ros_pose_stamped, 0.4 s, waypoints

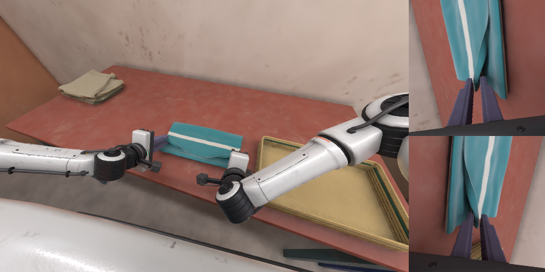R 440 -43 838, 80 -6 -59, 59 -4 81, 13. L 460 254 837, 80 -6 -59, -59 4 -80, 14. Base. Head 12 50. Camera 145 16 1288, 63 13 -77, 21 -98 0
right_pose: {position: {x: 0.4401, y: -0.0425, z: 0.8375}, orientation: {x: 0.653, y: 0.608, z: 0.309, w: 0.330}}
right_gripper: {position: 0.0130}
left_pose: {position: {x: 0.4605, y: 0.2541, z: 0.8367}, orientation: {x: -0.608, y: 0.654, z: -0.330, w: 0.307}}
left_gripper: {position: 0.0135}
base: {forward: 0.0000, left: 0.0000, turn_left: 0.000}
head: {pan: 0.208, tilt: 0.874}

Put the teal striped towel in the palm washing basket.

right_pose: {position: {x: 0.4381, y: -0.0429, z: 0.8395}, orientation: {x: 0.653, y: 0.608, z: 0.309, w: 0.330}}
right_gripper: {position: 0.0135}
left_pose: {position: {x: 0.4566, y: 0.2532, z: 0.8387}, orientation: {x: -0.611, y: 0.656, z: -0.326, w: 0.301}}
head: {pan: 0.206, tilt: 0.874}
